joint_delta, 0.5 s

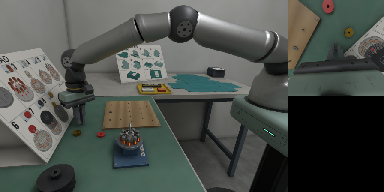R joints 0 71 -19 47 20 65 31, 743 -90 823, 0 1 -100, 72 69 0, 9. Torso joints 529. Base. Camera 588 476 1133, -14 -93 -35, -99 14 4

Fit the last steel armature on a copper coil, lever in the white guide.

R394332451784538406603497
